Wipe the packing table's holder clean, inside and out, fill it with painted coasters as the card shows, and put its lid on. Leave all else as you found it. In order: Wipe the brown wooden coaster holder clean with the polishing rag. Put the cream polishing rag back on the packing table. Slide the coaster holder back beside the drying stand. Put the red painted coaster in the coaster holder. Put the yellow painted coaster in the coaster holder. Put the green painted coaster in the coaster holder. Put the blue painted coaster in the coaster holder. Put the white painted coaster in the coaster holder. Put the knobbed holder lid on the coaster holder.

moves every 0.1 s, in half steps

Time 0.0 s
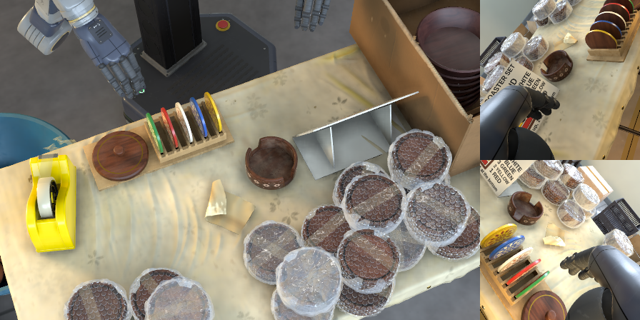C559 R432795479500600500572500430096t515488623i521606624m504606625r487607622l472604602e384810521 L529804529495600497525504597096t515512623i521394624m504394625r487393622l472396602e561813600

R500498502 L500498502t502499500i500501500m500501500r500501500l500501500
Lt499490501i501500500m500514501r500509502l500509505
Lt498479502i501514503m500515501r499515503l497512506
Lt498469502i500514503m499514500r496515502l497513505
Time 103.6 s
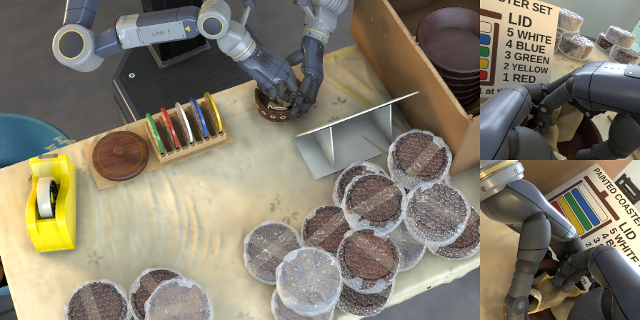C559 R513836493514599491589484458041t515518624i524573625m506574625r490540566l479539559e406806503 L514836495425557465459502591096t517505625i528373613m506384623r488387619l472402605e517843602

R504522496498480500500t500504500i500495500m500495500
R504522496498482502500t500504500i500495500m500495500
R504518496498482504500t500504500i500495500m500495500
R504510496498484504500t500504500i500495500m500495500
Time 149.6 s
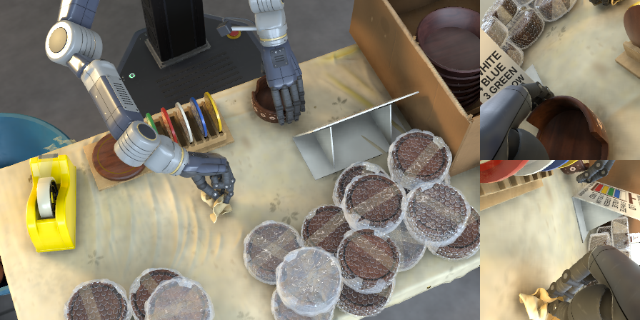C559 R481840429531583454583500556000t514543624i525552626m507553628r490544555l478542551e405800500 L511839492500600500472500596096t515526616i521381616m504380617r488380613l472385594e522834578

R502496502
hold
R502496504
hold
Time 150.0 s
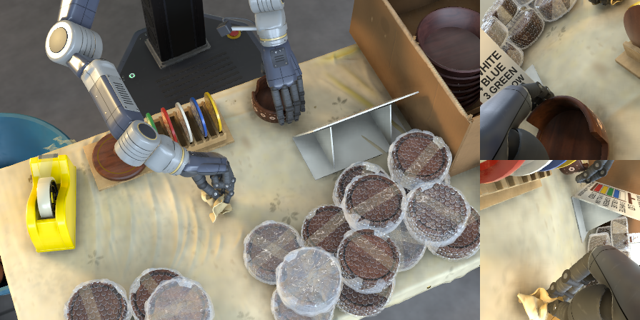C559 R482839429532583454583500556000t514543624i525552626m507553628r490544555l478542551e405800500 L511839492500600500472500596096t515526616i521381616m504380617r488380613l472385594e522834578

hold
hold
hold
hold
hold
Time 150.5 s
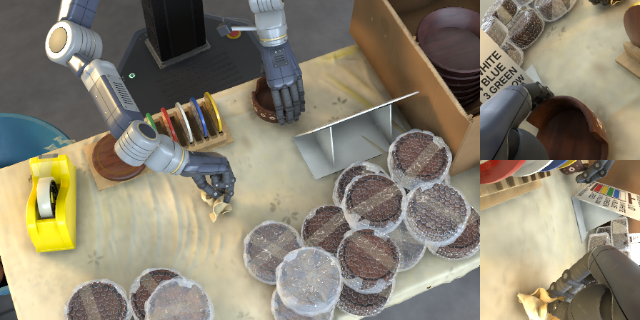C559 R482839429531583454583500556000t514543624i525552626m507553628r490544555l478542551e405800500 L511839492500600500472500596096t515526616i521381616m504380617r488380613l472385594e522834578

Rt505533483m497479488
Rt504529486i495486494m497477485
Rt502509496i499506501m497480481r500499501
Rt501477503i497531503m498479463r500499502l500499501
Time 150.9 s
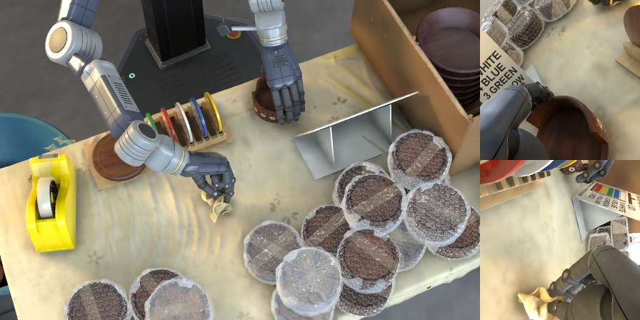C559 R482839429531583454583500556000t514543624i525553627m507553627r490543556l478542551e405800500 L511839492500600500472500596096t515526616i521381616m504380617r488380613l472385594e522834578

Rt501453501i495546500m499487451r500499505l501498505
Rt498458499i492541496m501501460r500498508
Rt499471497i493523495r500498507l501499506
Rt500484497i495510497
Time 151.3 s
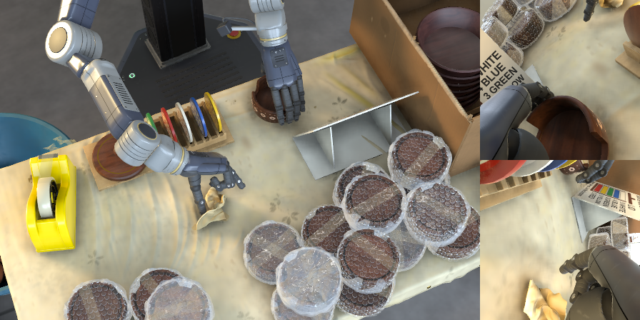C559 R482839429531583454583500556061t515496625i517602625m506542576r490541564l479539556e405800500 L511839492500600500472500596096t515526616i521381616m504380617r488380613l472385594e522834578

Rm500502499r500500502l500500503
Rt500496499r500500501
Rt500503501i500498501l500500501 Lt500499500i500501501m500502501r500502501l500502501
R500494502t500514501i500490501 L500502502500492500500t500490505i500509506m500511506r500510507l500510507
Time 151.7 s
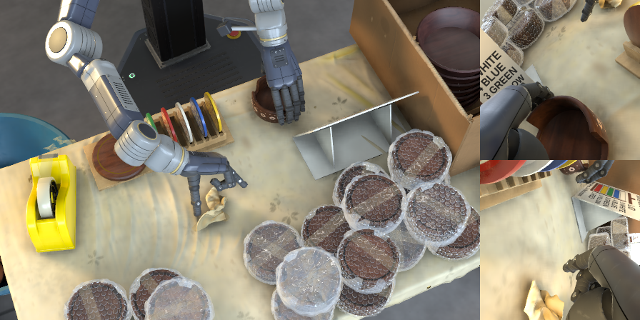C559 R482839429531583454583500556070t515489623i515603625m506544575r490541566l479539559e405800500 L511839492500600500472500596096t515525616i521381616m504381618r488380614l472386595e522834578

R500490502t500515501i500488501 L500506500500484500500t500487507i500512508m500512508r500512507l500511508
R500466502t500511500i500488500 L500504500500486500500i500509506m500512506r500513506l500508505
R500436504t499510500i499489500 L502504502500492500500t502499500i499504502m500503501r500506502l499500500
R500414502t499513500i499489500 Lt503494501i498511504m500498498
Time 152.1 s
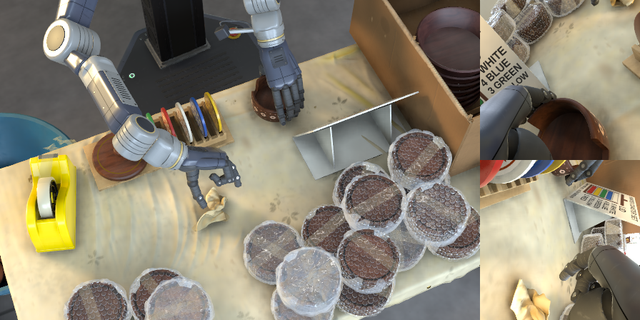C559 R481832429532583453583500556045t515506625i515587626m506544575r490541566l479539559e404797499 L511839492500600499463501593096t513523618i523384619m504393625r488394621l472398603e521833578

R502406502t500512500i500489500 Lt503493502
R495404506506508499500t500510500i500489500e491454487 Lt501495501i499508502m500499499
R485406511514518497500t500508500i500495500e481458492 L499508506t500497501i499507502
R471422513520528496500t500502500i500495500e472472497
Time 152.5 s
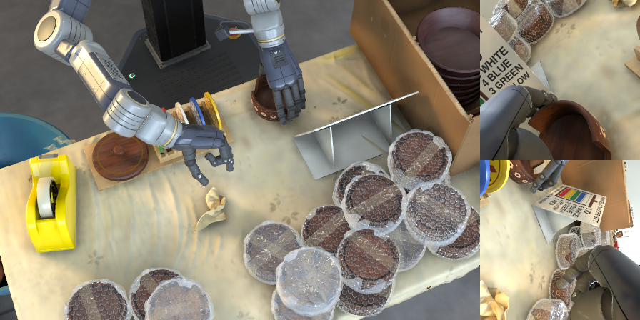C559 R480812430529585456586496550025t515520625i515575626m506544574r490541566l479539559e401788496 L511839492500600499463501593096t515519619i522386621m504391623r488394621l472396602e521833578

R464446517527536494500t500503500e465488505
R460466516531538493500t501503499i501493499m500500499e461496510
R460478516533540491500t500501500i500498500m500499500
R460486518533540491500t500501500m500499500 L496494500502508500500
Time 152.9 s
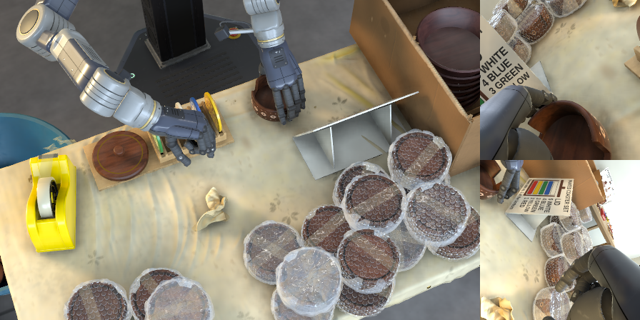C559 R471804433523592468596484522019t515523624i516570625m506543574r490541566l479539559e393787498 L511839492500600499463501593096t515519619i522386621m504391623r488394621l472396602e521833578

R460492518531540493500m500500501 L491476493502520500500
R458492516531540493500 L479472472502536500500t499496501i500504501
R458494516533540493500 L463478448500548500500t499494502i500503501m500504502r500502500l500501501
R458494516533540493500 L456484432500556500500t499490503i501501500r500503500l500503502
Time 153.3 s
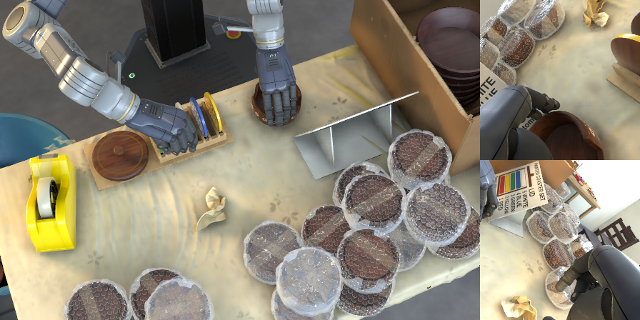C559 R462802437521596484596477487019t515523625i515571626m506543575r490541566l479539559e384790503 L506835485500600500487500599096t514515620i521396625m504392624r488395621l472396602e522829571

R458494518531540493500e462502521 L461486426500560500500t501493503i500503501m500504502r500503500
R458494518531540493500e460498522 L475492421498562502500t501493502i500504501m500504501r500503500l501503501
R469496513523530494500e474502516 L491496443498546502500t500493502i500504501m500505501r500504500l501502501
L502498476t500492502i500503501r500501500l501500500
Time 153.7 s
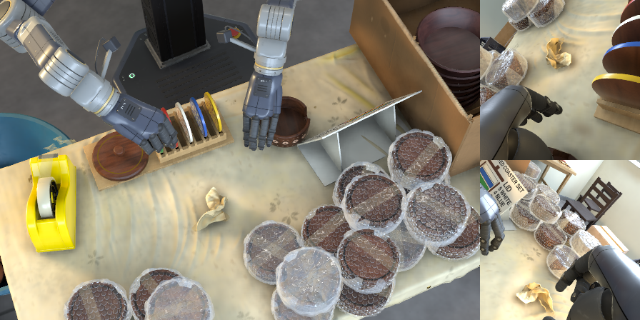C559 R453802441524597499587478457019t515523625i515571626m506543575r490541566l479539559e376790507 L500833470501600501528499596091t516507623i521404627m504398626r488399621l472400604e524818560

R500498504502502500500 Lt499493502i500501500m500503500l500499500
Lt499493501i500501500m500503500
Lt498505500i500494498m500500499
R500498502500500500500 L500496502
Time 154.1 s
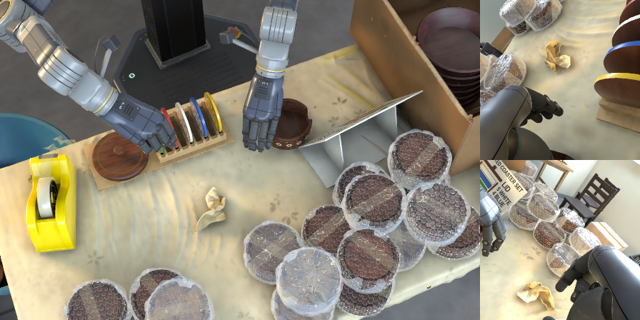C559 R453802441524597499587478456019t515523625i515571626m506543575r490541566l479539559e376791507 L500833469500600500529500596084t516502625i521405627m504401626r488399621l473400605e524818560

R493498505506508499500 L500472502500494500500t498507499
R483496508512516497500 L500444502500484500500t499503499m500499500
R479496510514520497500 L505448507500468500500t500499500
R479498510514520495500 L517472510500452500500
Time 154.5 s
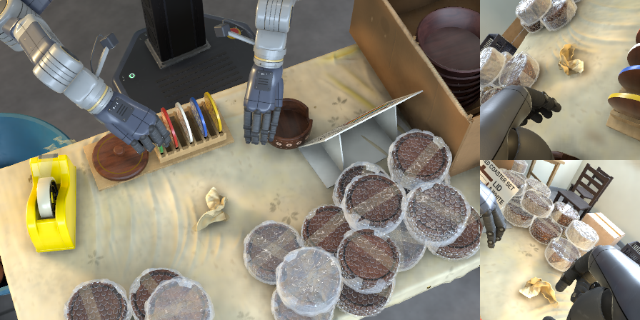C559 R450801442526597504582480446019t515523625i515571626m506543575r490541566l479539559e374791509 L501825469500600500517500599094t515508624i521400625m504399625r488399621l473400605e523815558

R479498510516520496500 L523492510500444500500
R479498508516520497500 L525500508500444500500
R479498508516520497500 L525502510500444500500
R479498510516520497500 L525500510500442500500
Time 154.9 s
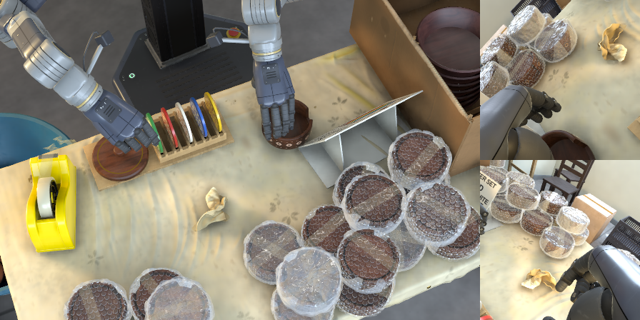C559 R445801444530595512572486432019t515523625i515571626m506543575r490541566l479539559e371791511 L506824471500600500474500597093t515507624i521400625m504399625r488399621l473400605e521816558

R479496510514520497500 L525500510500442498500
R479496510514520495500e485494511 L527500511500444498500
R479498510516520496500 L525502510500444500500
R479498510516520497500 L525502510500442500500
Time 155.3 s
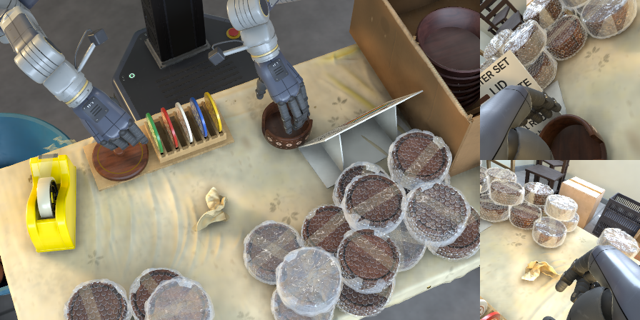C559 R441801446535592518560493420019t515523625i515571626m506543575r490541566l479539559e367791514 L511825473500600500436500577093t515507624i521400625m504399625r488399621l473400605e517815556

R479498510514518497500 L525502510500444500500
R479498508514518497500 L525500508500446500500
R487498507510512497500 L515500507500464498500
hold
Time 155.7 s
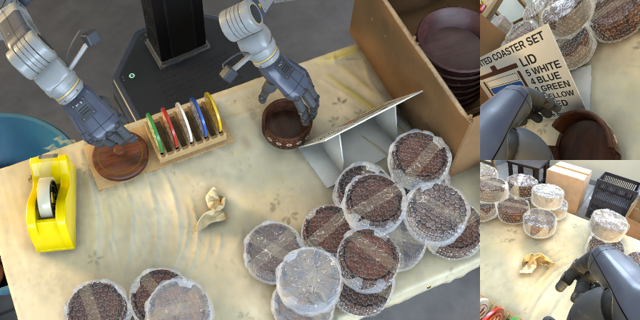C559 R437801447540589523550500413019t515523625i515571626m506543575r490541566l479539559e365791516 L516825474500600500413500548093t515507624i521399625m504399625r488399621l473400605e514811554

hold
L502498502
hold
hold
Lt500488500i500504500m500514500r500511501l500510504
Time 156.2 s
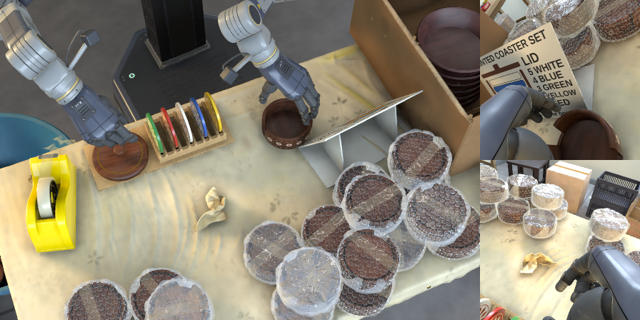C559 R437801447540589523550500413019t515523625i515571626m506543575r490541566l479539559e365791516 L516825474500600500412500548092t515506624i521400625m504400625r488400621l473401605e514811553

Lt499478501i501515502r499514501l496509504
Lt499472501i501515502m499511501r496513502l497513505
Lt500476499i500514501m499509501r497514500l498513503
Li499510500m500509501r499514499l499513503
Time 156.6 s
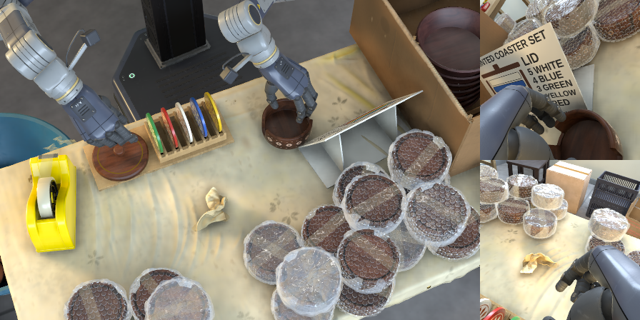C559 R437801447540589523550500413019t515523625i515571626m506543575r490541566l479539559e365791516 L516825474500600500412500548043t514475625i521418627m503417626r485419623l470420612e514811553

Lt501493499i499508499m500510500r501514498l499513502
Li500506499m500510500r501513497l500513501
Li500504499m500510500r502513496l502513500
Li500504499m501510499r502513496l504512499
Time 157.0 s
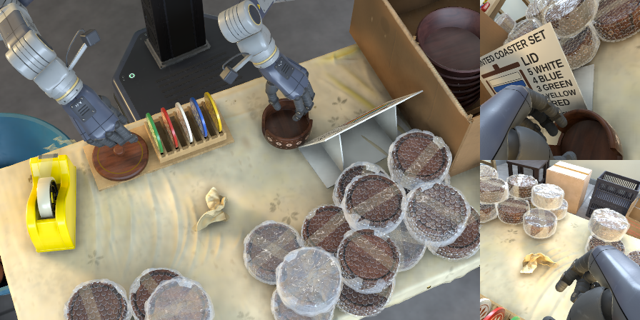C559 R437801447540589523550500413019t515523625i515571626m506543575r490541566l479539559e365791516 L516825474500600500412500548029t515472624i521426626m503430626r487437618l471437613e514811553

Lr502512495l505511498
Lr501512494l505511497
Lr501511494l504511497
L500504502r501511493l504511496
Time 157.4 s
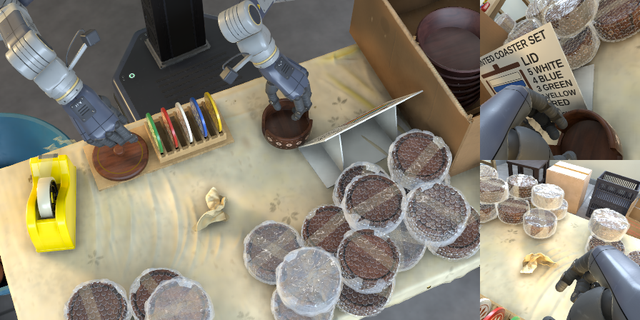C559 R437801447540589523550500413019t515523625i515571626m506543575r490541566l479539559e365791516 L516825474500600500412500548025t515471624i521428626m504435625r488452611l477451609e514811553

L502530502500504502500r502510492l504511495
L502556504500506502500r502509492
L502556504r502509491l503505497
L502540504r501508491l503503497
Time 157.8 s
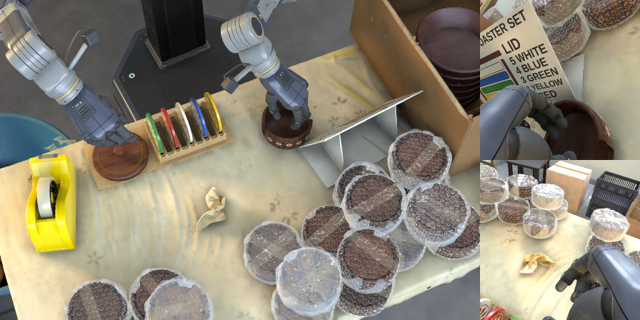C559 R437801447540589523550500413019t515523625i515571626m506543575r490541566l479539559e365791516 L516835474500600500414500550025t515471624i521428626m504435625r491465600l479461605e514816557

L502530504r501508491
L502526502r501507490l502502497
L502516502r501506490l502502497
Lr501506490l502502497
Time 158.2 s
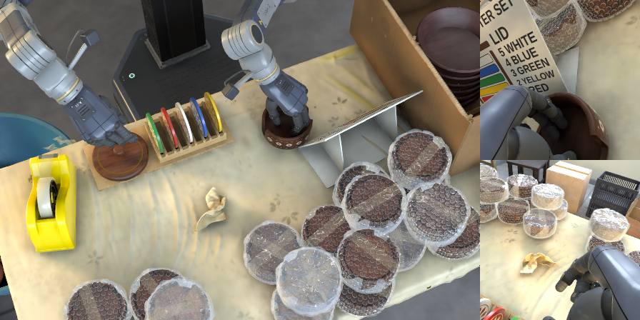C559 R437801447540589523550500413019t515523625i515571626m506543575r490541566l479539559e365791516 L516840475500600500414500550025t515471624i521428626m504435625r492473588l480466600e514818559

Lr500504490l503502497
L500498502r500502492l503502497
Lt500509500i500491500m500491500r499497498l500495501
Li500488500r500499495l502499498
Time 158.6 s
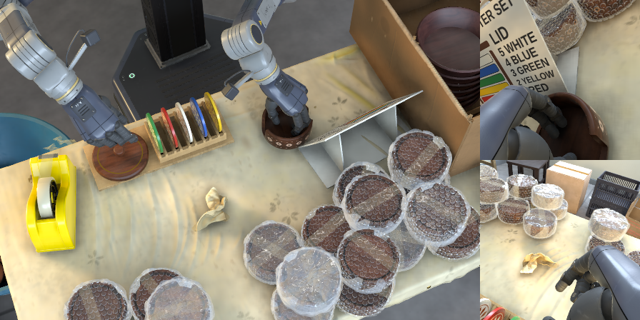C559 R437801447540589523550500413019t515523625i515571626m506543575r490541566l479539559e365791516 L516840474500600500414500550034t515476625i521423626m504430625r491474580l479466598e514818559

Li500488500r500500495l504502496
Lt500504500i500492500m499494500r500500494l503505494
Lt500507500m499492500r500499495l503503495
Lt500511500m499489501r500498496l503502496
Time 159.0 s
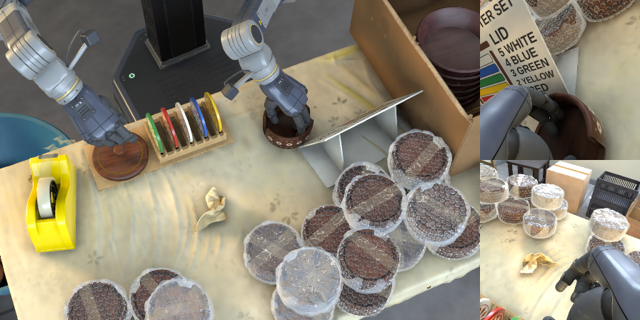C559 R437801447540589523550500413019t515523625i515571626m506543575r490541566l479539559e365791516 L516840474500600500414500550041t515476624i521412626m504429624r492474572l482470592e514818559

Lt501515500m499488501r500498497l503502496
Lt502519500m499487502r500498497l503501496
Lt502521500r499498497l502501496
Lt503523500m499487502r499498497l502501496
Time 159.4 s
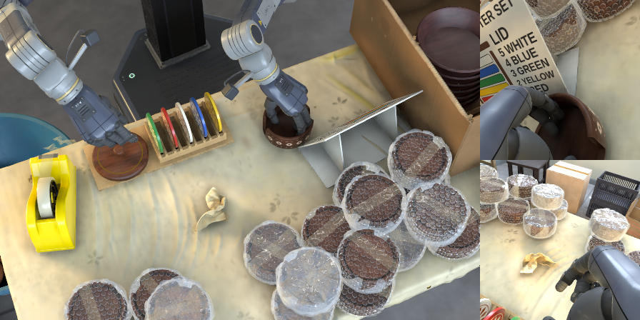C559 R437801447540589523550500413019t515523625i515571626m506543575r490541566l479539559e365791516 L516840474500600500414500551041t515477624i521413626m504429626r491471567l483471588e514818559

hold
hold
L474500496500524500500t500504500i500496499m500494499r500497498l502501496
L453500490500548500500t500505500i500494498m500493498
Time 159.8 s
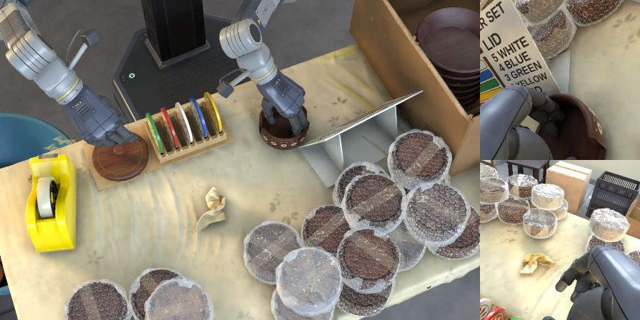C559 R437801447540589523550500413019t515523625i515571626m506543575r490541566l479539559e365791516 L513840473500600500420500561041t515477624i521413625m504429625r491468563l483472585e514818559

L455500484500560500500t500506500i500493498r500497498l502501496
L470500481500562502500t501508501i501492499m500491500r499497498l502500496e523508508
L480500480500564502500t502509501m499489502r499497498l502500496
L482498480498564500500t503510501m499488503r499497498l502500496
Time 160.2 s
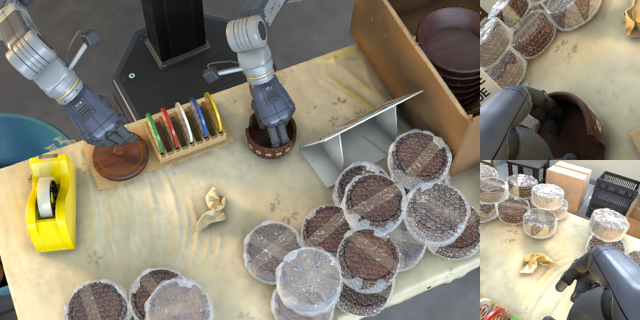C559 R437801447540589523550500413019t515523625i515571626m506543575r490541566l479539559e365791516 L506840469500600501457499590041t515474624i521409625m504426625r490464560l483473581e518820561

L484498478498564500500
L488500477498564502500
L492500475500564502500
L496500474500564500500t499511501i500504501m500503499r500499500l501500496
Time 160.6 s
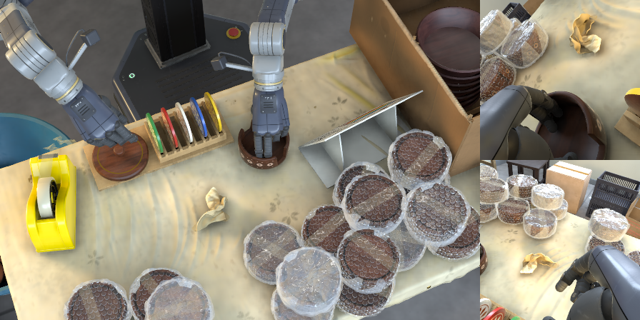C559 R437801447540589523550500413019t515523625i515571626m506543575r490541566l479539559e365791516 L503840463500600501504499600042t517474624i521409625m504424626r490463559l483473579e522818560

L499500472498564500500i500507501m499506498
L498500474498564502500t498509500i500509501m499506497l501500496
L496502474500564502500t498506500i501506501m499501499l501500496
L498502474502560500500t497504500i501501500m500494501l501500496
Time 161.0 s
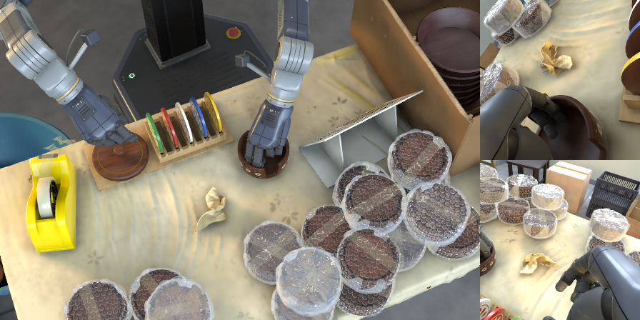C559 R437801447540589523550500413019t515523625i515571626m506543575r490541566l479539559e365791516 L503840457500600500549500587040t514480624i521418626m503433623r490462558l483473574e524809554

L497502486500538500500t498504500i500496500m501487504l501499496
hold
L500500504
Lt504506500i500497499m500496499l501499496
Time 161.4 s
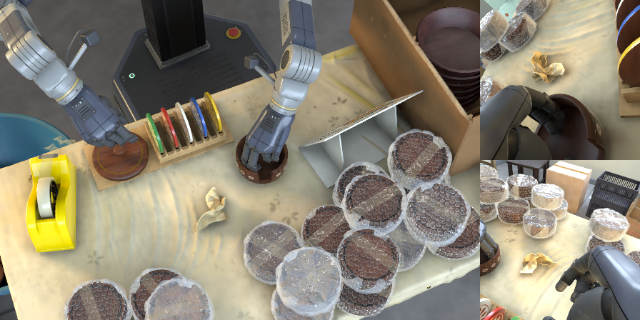C559 R437801447540589523550500413019t515523625i515571626m506543575r490541566l479539559e365791516 L503840455499600500558501581042t512478624i521414626m504427626r490462559l482472571e524804550

Lt506507500m500496498
Lt508508501m499494498l501499496
Lt508493501i500512500m499507501l501499496
Lt505492501i500513500
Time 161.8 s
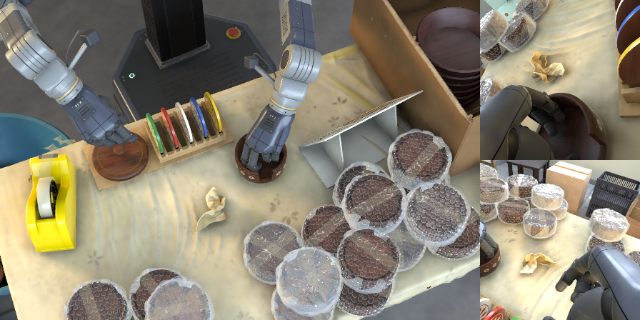C559 R437801447540589523550500413019t515523625i515571626m506543575r490541566l479539559e365791516 L503840455500600500559500581034t520474625i521420626m504431625r490462559l482471566e524804550

Lt499493500l501498497
Lt496496500l501498497
Lt496498500l500498497
Ll500498497
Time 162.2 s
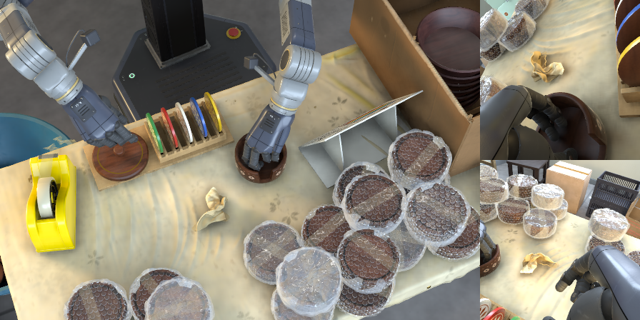C559 R437801447540589523550500413019t515523625i515571626m506543575r490541566l479539559e365791516 L503840455500600500558500581022t517468625i521427625m503436625r490462559l481468562e524804550

Lt498499500l500498497
Ll500498497
Ll500498497
Ll500498497
Ll500498497
Ll500498497
Ll500498498
Ll500498498
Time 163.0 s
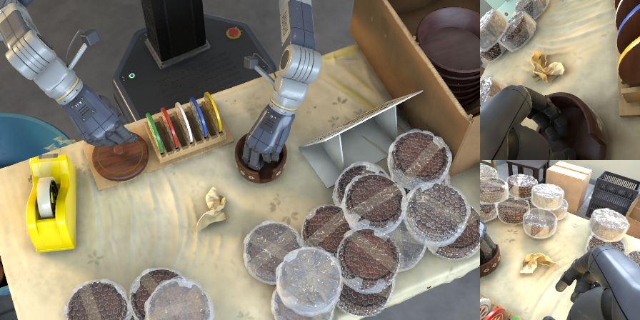C559 R437801447540589523550500413019t515523625i515571626m506543575r490541566l479539559e365791516 L503840455500600500558500581022t516468625i521427625m503436625r490462559l479463555e524804550

hold
L502498504l500499499
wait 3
L499462506
L497422508
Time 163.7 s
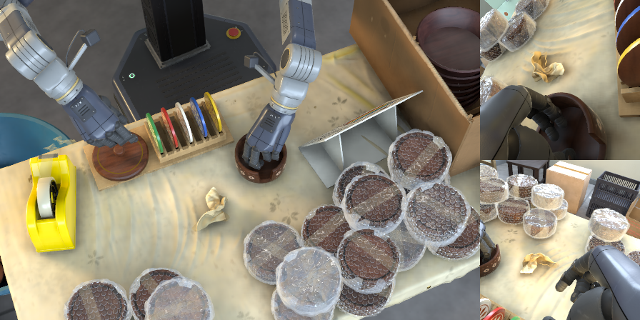C559 R437801447540589523550500413019t515523625i515571626m506543575r490541566l479539559e365791516 L503838456500600500558500581022t516468625i521427625m503436625r490462559l479462554e524803550

L494398518
L492402525
L494438520
L499478508
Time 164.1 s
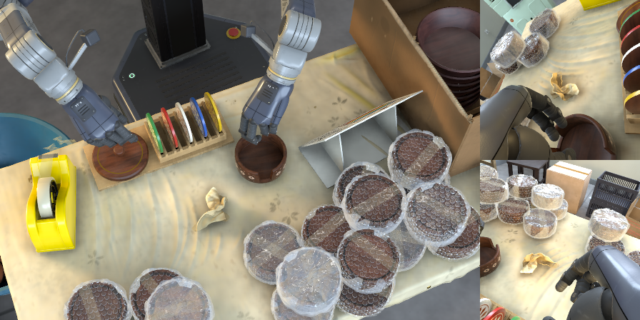C559 R437801447540589523550500413019t515523625i515571626m506543575r490541566l479539559e365791516 L501819459500600499558501581022t515468625i521427625m503436625r490462559l479462554e525799549

L502498502
hold
hold
Lt500505501i500496501m500504497
Lt499518503i498485502m501515485r500500501
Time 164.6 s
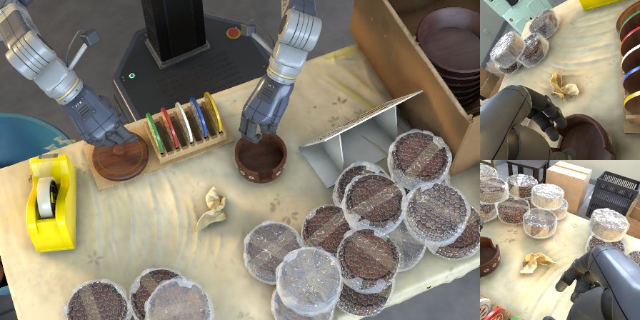C559 R437801447540589523550500413019t515523625i515571626m506543575r490541566l479539559e365791516 L501819459500600500558500581022t515469625i521426626m503437624r490462559l479462554e525799549

Lt500533501i496478501m502520468r500499503l501500501
Lt500536497i495475497m502512461r500500503l500499503
Lt500526495i496483496m501505468r500498505l500500503
Lm501500484
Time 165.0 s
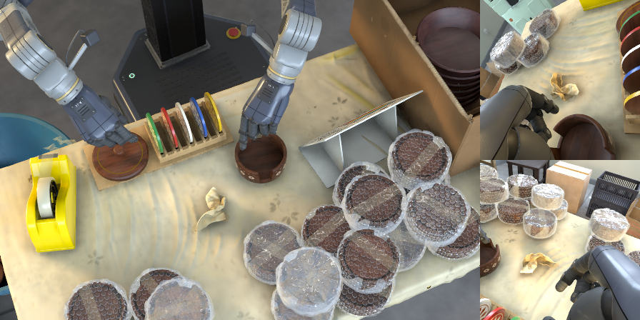C559 R437801447540589523550500413019t515523625i515571626m506543575r490541566l479539559e365791516 L501819459500600500558500581065t515507624i516397625m506456581r490461563l479462557e525799549

Lm501501493r500499503l501500502
Lt500502500
Lr500500501l500499501
hold
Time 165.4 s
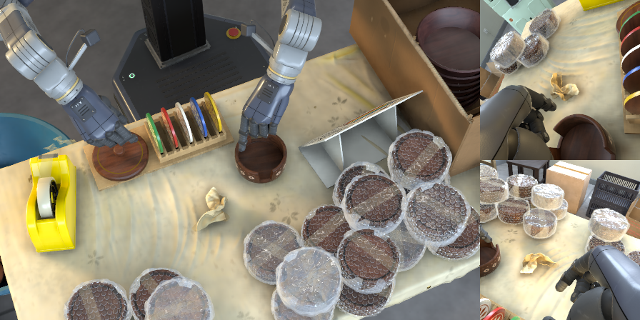C559 R437801447540589523550500413019t515523625i515571626m506543575r490541566l479539559e365791516 L501819459500600500558500581072t515512623i515394624m507457574r490460566l479462559e525799549

Lt500495501i500502500l500499501
L487494507496504498500t500485502i500510502
L467488513493510493500t500485501i500513501
L456486518489514491500t500488500i500515501
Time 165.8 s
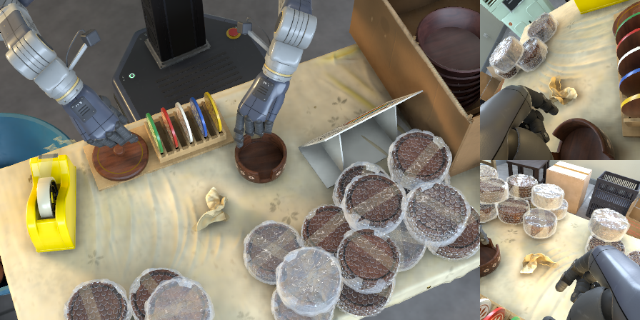C559 R437801447540589523550500413019t515523625i515571626m506543575r490541566l479539559e365791516 L498818460502600497561501579054t515499625i515404625m507457574r490460566l479461560e524800549

L454486518489514491500t500490499i500513500
L456486516489514491500t500487500i500513500
L456486516489514491500t500486500i500512500
L454486518489514491500t500488500i500512500
